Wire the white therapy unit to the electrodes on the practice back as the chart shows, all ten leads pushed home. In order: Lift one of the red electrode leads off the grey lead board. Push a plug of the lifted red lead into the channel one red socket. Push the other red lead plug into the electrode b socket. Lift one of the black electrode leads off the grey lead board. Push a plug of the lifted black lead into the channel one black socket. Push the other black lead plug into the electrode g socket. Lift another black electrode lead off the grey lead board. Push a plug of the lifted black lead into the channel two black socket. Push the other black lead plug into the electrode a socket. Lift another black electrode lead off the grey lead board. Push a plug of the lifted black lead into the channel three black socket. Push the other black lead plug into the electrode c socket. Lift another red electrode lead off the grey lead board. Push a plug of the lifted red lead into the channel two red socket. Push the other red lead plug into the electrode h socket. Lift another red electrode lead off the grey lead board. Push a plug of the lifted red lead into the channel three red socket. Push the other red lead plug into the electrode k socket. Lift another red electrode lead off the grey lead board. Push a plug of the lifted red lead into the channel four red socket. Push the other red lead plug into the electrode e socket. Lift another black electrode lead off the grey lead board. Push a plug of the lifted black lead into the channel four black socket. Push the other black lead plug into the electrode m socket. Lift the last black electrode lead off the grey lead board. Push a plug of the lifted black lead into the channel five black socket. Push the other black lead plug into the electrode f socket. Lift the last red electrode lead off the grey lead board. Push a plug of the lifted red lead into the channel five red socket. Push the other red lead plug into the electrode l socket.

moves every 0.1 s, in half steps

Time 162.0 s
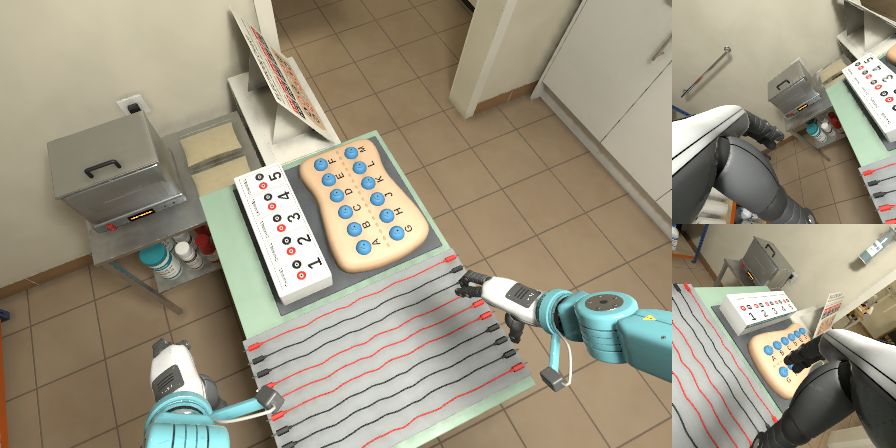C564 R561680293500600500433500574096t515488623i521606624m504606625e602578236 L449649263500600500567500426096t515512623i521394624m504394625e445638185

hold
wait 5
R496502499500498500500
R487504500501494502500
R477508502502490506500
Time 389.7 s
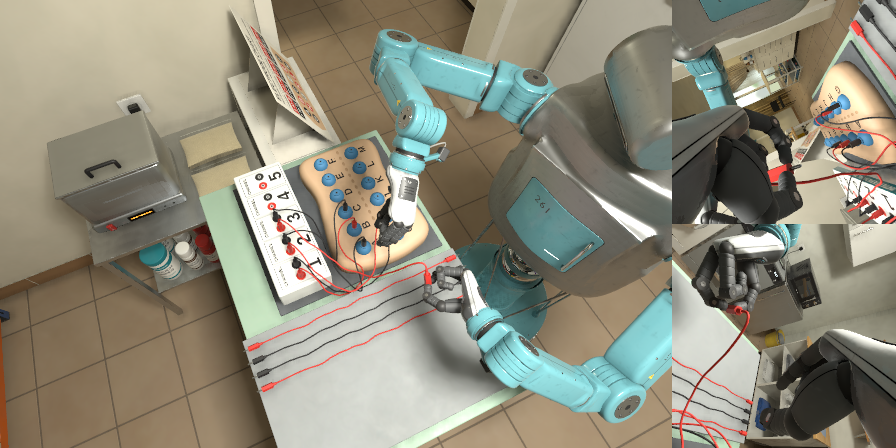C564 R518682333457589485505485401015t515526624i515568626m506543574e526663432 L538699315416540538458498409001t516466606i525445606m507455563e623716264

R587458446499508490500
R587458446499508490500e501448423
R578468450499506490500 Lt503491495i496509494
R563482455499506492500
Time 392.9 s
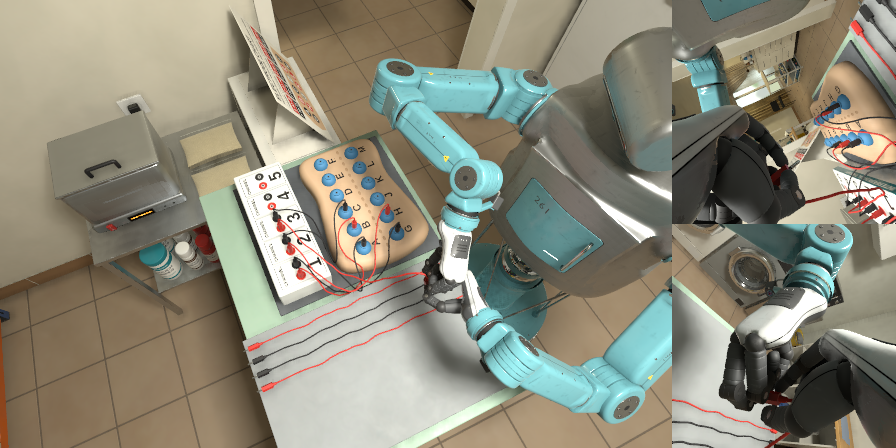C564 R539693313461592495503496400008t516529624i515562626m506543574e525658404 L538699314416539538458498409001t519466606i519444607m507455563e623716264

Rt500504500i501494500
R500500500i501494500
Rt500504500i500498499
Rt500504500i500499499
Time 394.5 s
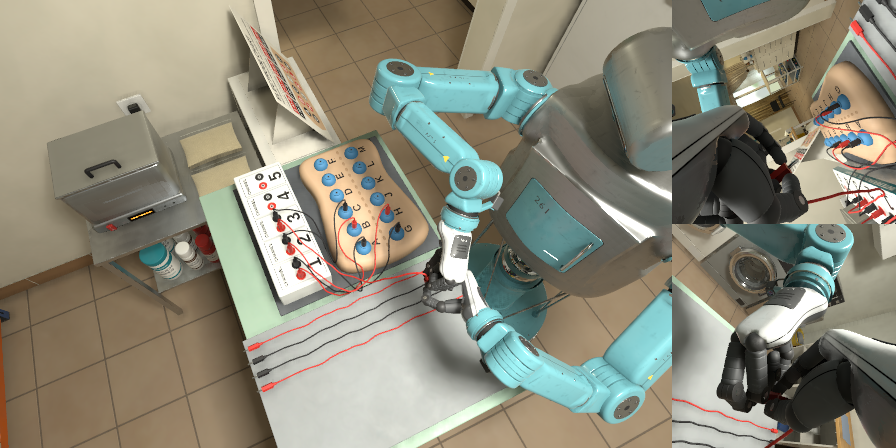C564 R539693313461592496503496400000t515535624i517556625m506544567e525658404 L538699314416540538458498409010t519471607i518438607m507455563e623716264

Lt498513500i498483500m500502507
Ri503479491m500500497 Lt497515506i498482506m500501507
Lt497515513i498482514m499500506
Lt498515516i499487517
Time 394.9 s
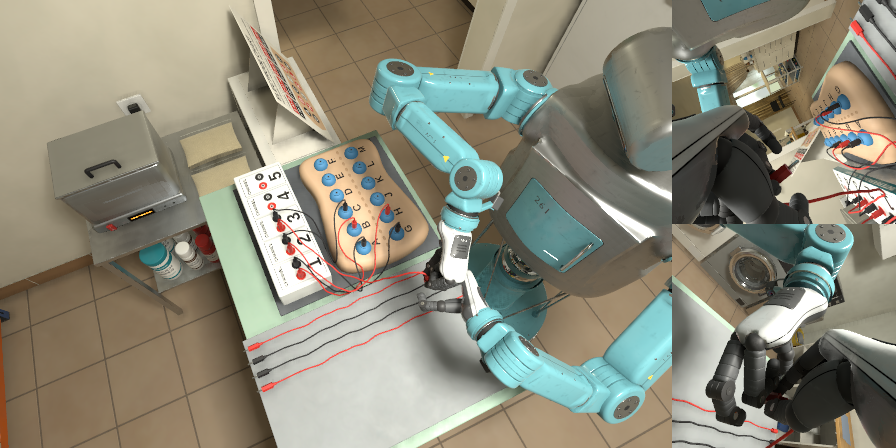C564 R539693313461592496503496400000t515535624i516556625m507544564e525658404 L538699314416540538458498409038t515489616i515415617m506457572e623716264

Rt503521492m500501499 Lt502511511
Lt501506506i500496505m500500501
Lt501502502m500500501
Lt499500501
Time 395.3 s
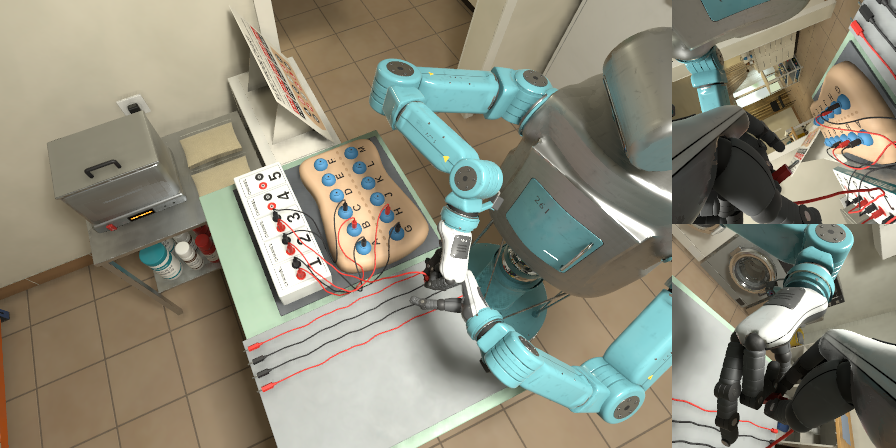C564 R539693313461592496503496400000t515535624i516556625m507545563e525658404 L538699314416539538458498409050t516497625i515409625m506457574e623716264

L502500499t499500500
L508498497
L514494493
R498498507 L525488487
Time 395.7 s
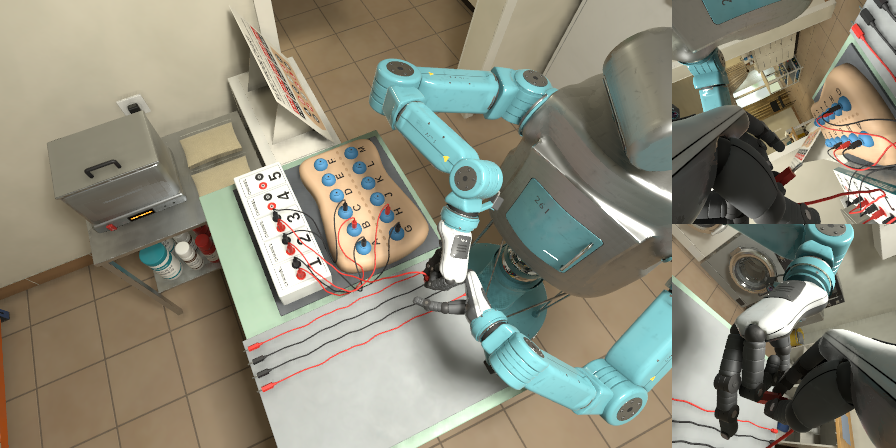C564 R539693313461592496503496400000t515535624i516556625m507545563e525658404 L540698313416539538458498409050t515497624i515409625m506457574e624716264

R496496518 L535484484502500499500
R491492535 L540490486501498496500
R487492549500496500500 L540498493501494489500
R482500565499490503500 L536510500500488481500
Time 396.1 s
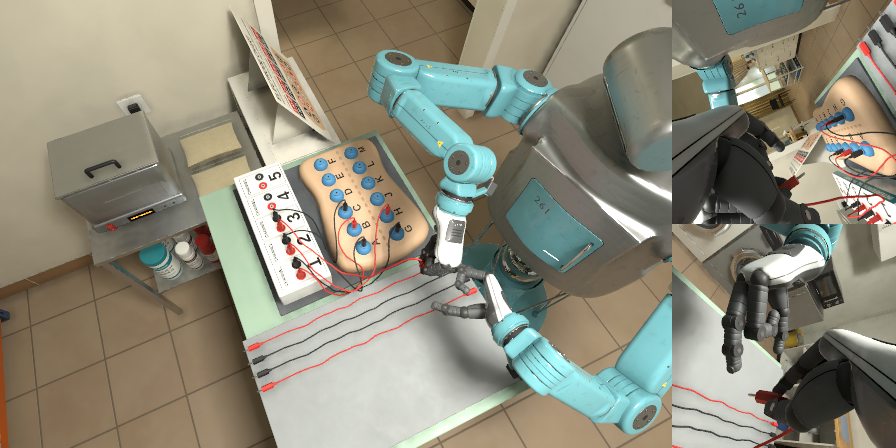C564 R537691322460592494505496400000t515535624i516556625m507545563e524659412 L548697311417544535461501408050t515497624i515409626m506457574e629717260

R479510579498484505500 L532522506502484474500
R476520591496476506500 L529530511500482470500
R476526597496472508500e528536634 L530532513500482468500
R475528600496470508500e545532635 L530532513500480468500
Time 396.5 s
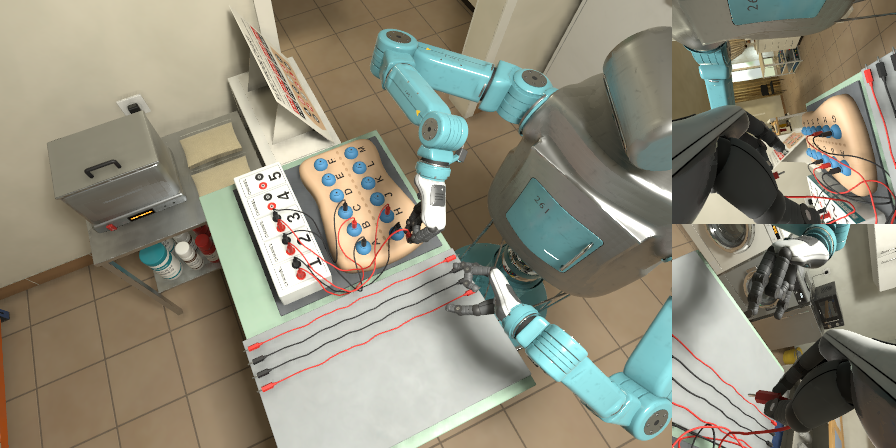C564 R532696341457589484523493403000t515535624i516556625m507545563e527666437 L555704313425561525475508404050t515497624i515409626m506457574e634717257

R475530600496468508500 L529532511502480468500
R475532600496468508500 L529534511502480468500
R473530598497468510500 L529532511500482468500
R473530598497468510500 L529532511500482468500
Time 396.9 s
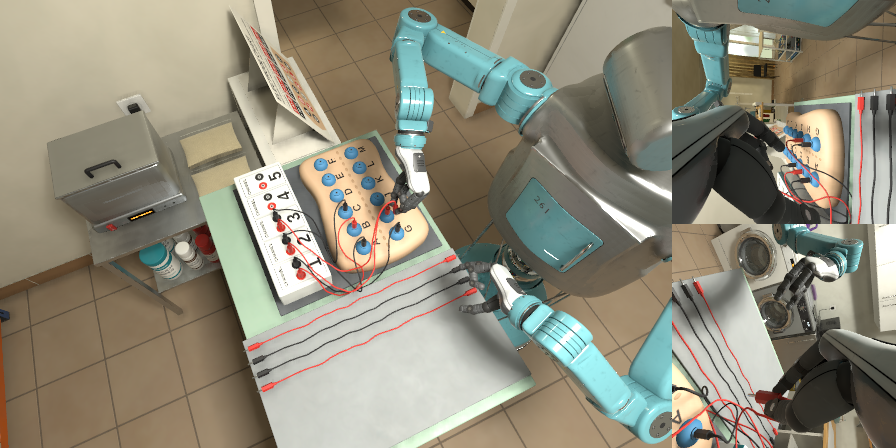C564 R527702362457585471545493411000t515535624i516556625m507545563e542672463 L562711315438577515492512401050t515497624i515409626m506457574e636717256

R473530598497468510500 L527532512500480468500
R473530600495468510500 L527534510502480468500
R473532598497468510500 L527534510502480468500
R474536596498470507500 L527534510500480468500
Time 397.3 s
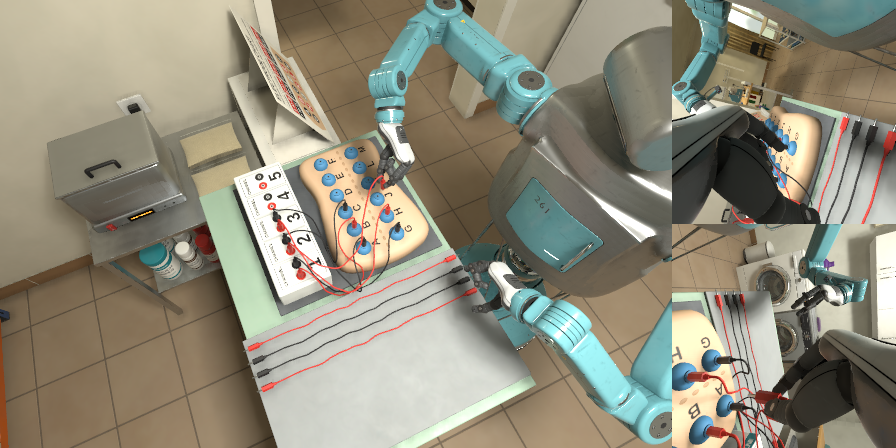C564 R521708382459581458565493424000t515535624i516556625m507545563e559674477 L569719317456590507510512401050t515497624i515409626m506457574e637717256

R475540591498476505500 L527534512500482468500
R476546584499486504500 L527534512500482468500
R480552577501492502500e528510514 L527534510500480468500
R485554560 L527536510500480468500
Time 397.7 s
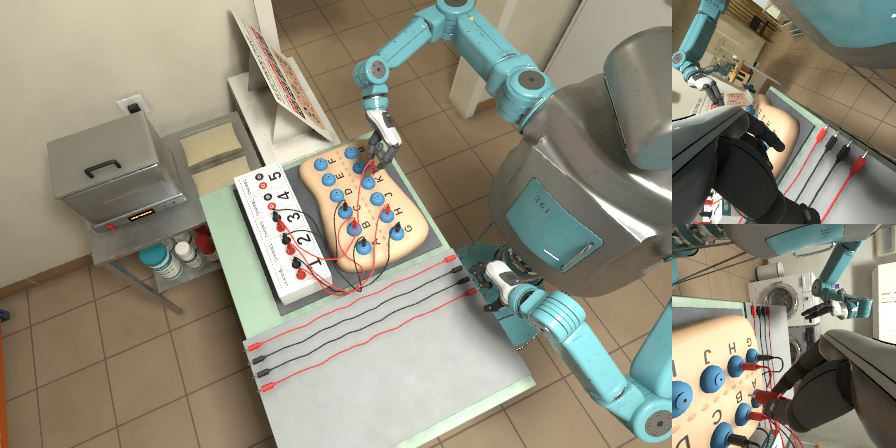C564 R517718400462580453572493431000t515535624i516556625m507545563e568675482 L575727319478597502527508404050t515497624i515409626m506457574e637718256

R488554544 L527536510502480468500
R492554526503500501500 L524542509500482470500
R498548511 L519548506500486477500
R499534503 L513558506501492485500
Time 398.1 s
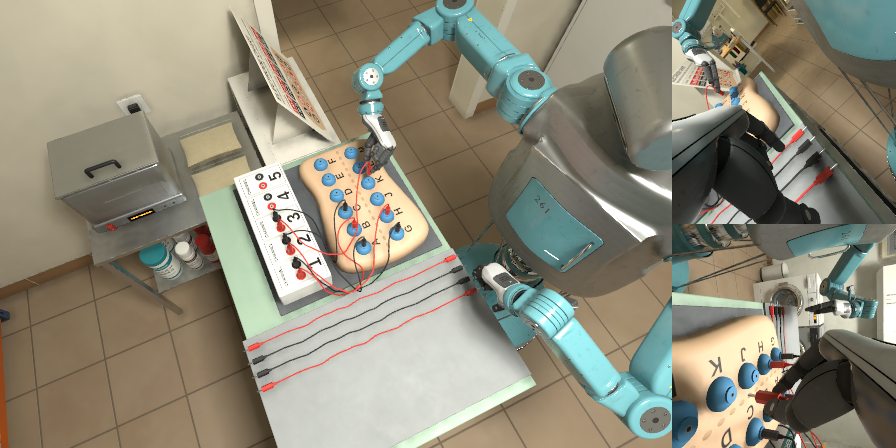C564 R516729404462580453572494431000t515535624i516556625m507545563e569675482 L581737320497600501539502408050t515497624i515409626m506457574e638720258

R500522500 L508562504501494491500
R500510500 L503552501
L502536499
R500500500 L500518500
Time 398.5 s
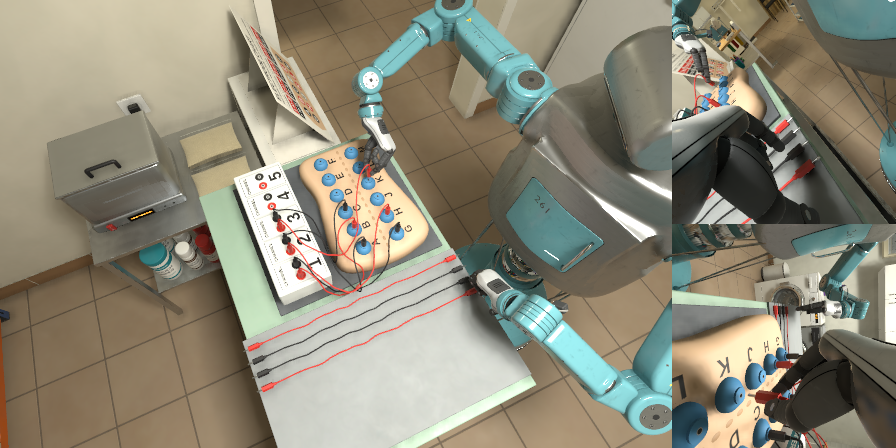C564 R515731404462580454572494431000t515535624i516556625m507545563e569675482 L582746321500600501540501409050t515497624i515409626m506457574e643724260

hold
hold
hold
R499506498503500503500 L500524500497502499500
R501510497506500506500 L499546498
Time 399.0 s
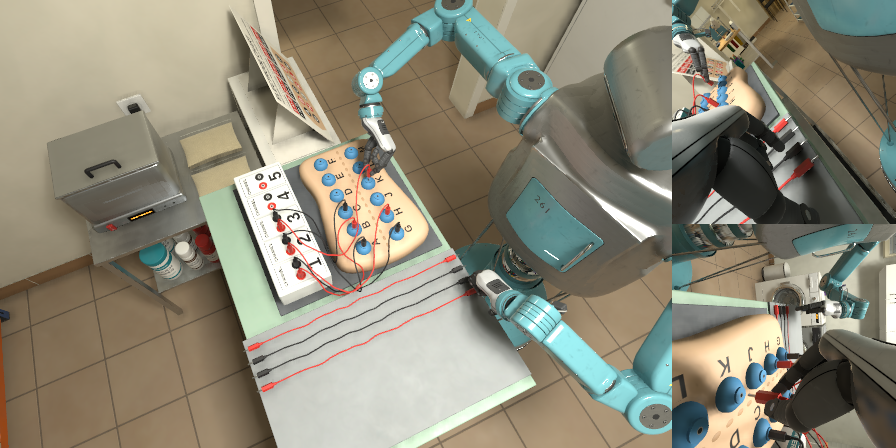C564 R515731404461580454572496431000t515535624i516556625m507545563e569675482 L581748321500600500540500408050t515497624i515409626m506457574e644725260

R501510497 L499548498
R500508500t504521492 L500538500
R500508500 L500524500
R500508500 L501512497
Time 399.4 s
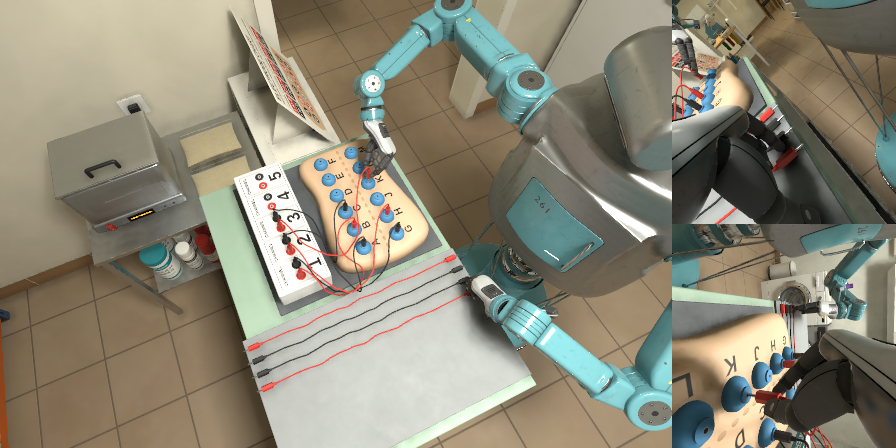C564 R515733404459580456572498431000t516535624i516556625m507545563e569675482 L581757320500600500540500408050t515497624i515409626m506457574e646728261

R500506500 L506504487
L511502477
L513500470
L512498473
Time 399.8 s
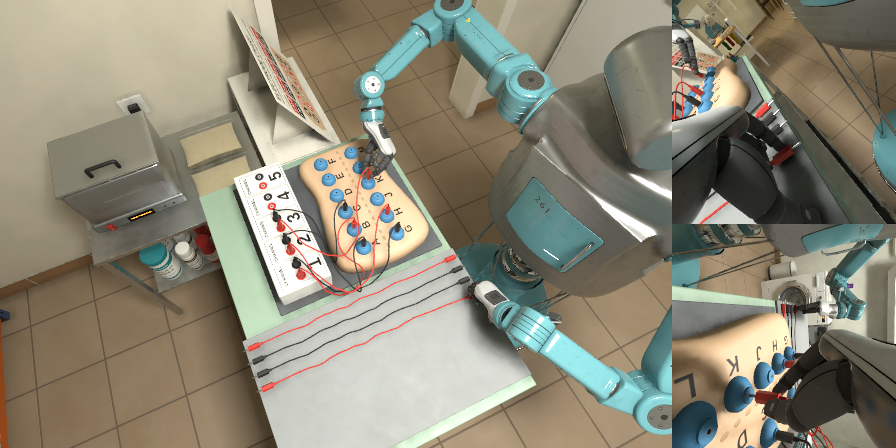C564 R515734404459580456572498431000t516535624i516556625m507545563e568675482 L583757316500600500540500408050t515497624i515408625m506457574e650727259

L504494488
L498492501
hold
hold
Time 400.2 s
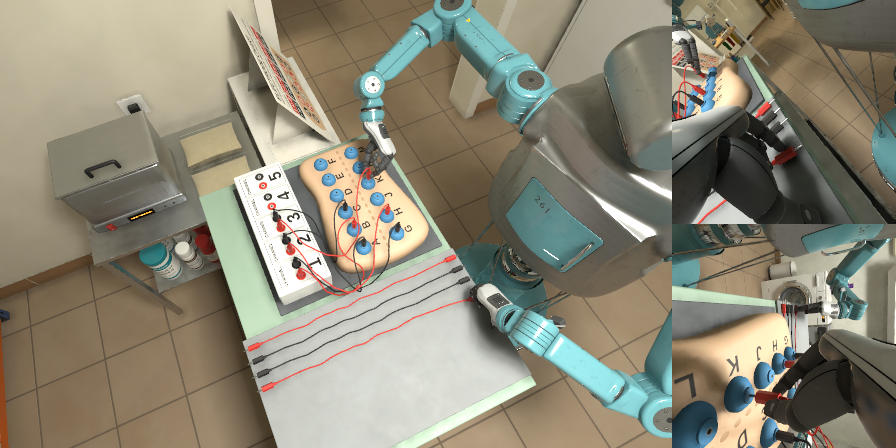C564 R515734404459580456572499431000t516535624i516556625m507545563e568675482 L584756315500600500540500408050t515497624i515408625m506457574e650726258

hold
hold
R500508500t505528487i505473486 L497500516500510500500t500497497i500505495
R498516501497500499500t505530486i505471485 L496500531500520500500t500491490i500511486
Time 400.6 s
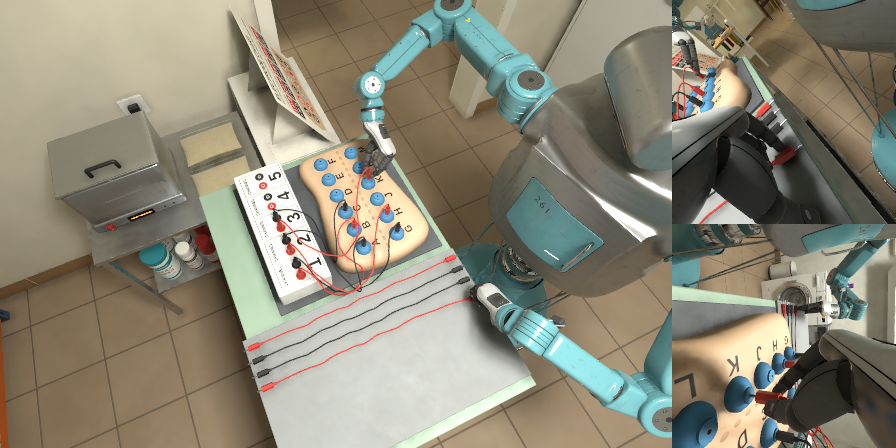C564 R515734404459580456572499431000t516536624i516556625m507545563e568675482 L584756316500600500537500407049t515497624i515410625m506457574e649726259

R496520501i506471485 L494500538500526500500t501488483i501512483
R499520503 L493500534500524500500t500490485i501510487
R499524503 L495510521500516500500t501490490i502509494
R497524503 L497520510t501490496i501510498
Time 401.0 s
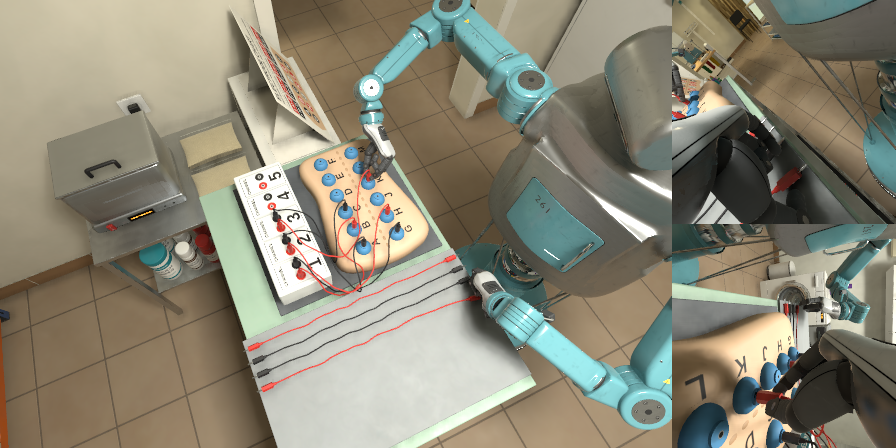C564 R515737404460580455572497431000t515536623i516557625m507545563e567676482 L583757323500600500522500402028t516483608i516425608m506457574e642727262

R496518501 L498524501t502490499i501505500
Rt504529487i506469484 L498524501t501492500i501505500
R498510501 L498518501t499500500i500501499
R499504498 L498510501t499499498i501507497m500500498
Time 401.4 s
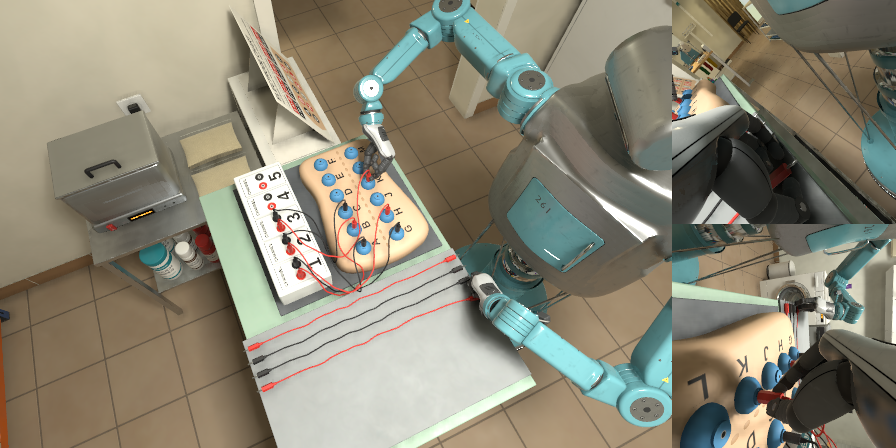C564 R515737405459579455572497431000t514537623i516557625m507545563e568676482 L583761323500600500521500402014t517474607i517432608m506457574e644728263

R499504498 L497504499t500503500i500503500m501500500
Lt501498500
Lt501497500i500502500m500500501
Lt501490497i501508497m500500497
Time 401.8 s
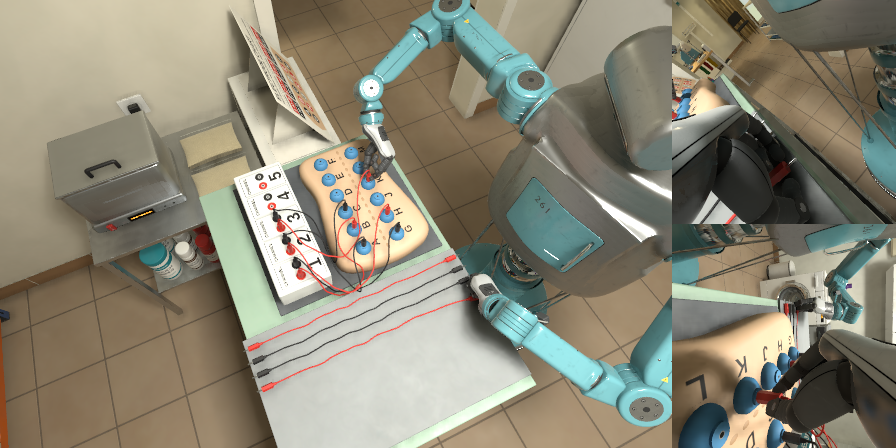C564 R515737404460580455572497431000t514536624i516557625m507545563e568676482 L582762323500600500521500402013t517474606i518435607m507457574e644728263

Rt503523491i504476489 Lt501488496i502511496
Rt501508497i501492497 Lm500500497
Rt500499500i500501500 Li501505499m500500497
Rt500499500 Lt501495499m500500497
